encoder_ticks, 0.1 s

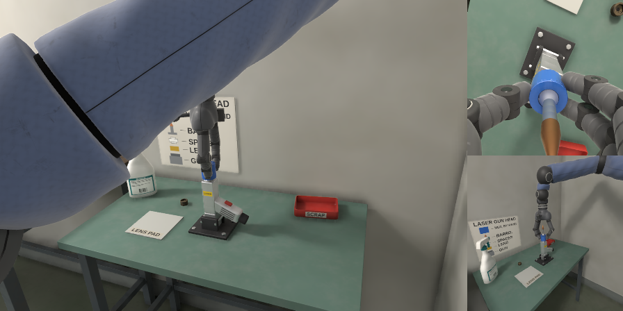R joints -36 123 35 116 -73 21 147, 643 -470 189, 0 1 -100, 99 -16 0, 27, tips 0 -24 177, 15 26 178, -15 24 178. Torso joints 440. Base. Camera -152 -473 525, 93 -7 -36, -10 -99 -6
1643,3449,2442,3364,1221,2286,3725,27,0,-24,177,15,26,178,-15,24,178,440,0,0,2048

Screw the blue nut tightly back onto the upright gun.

1651,3455,2429,3365,1232,2290,3876,12,0,-9,171,15,13,174,-15,14,174,440,0,0,2048
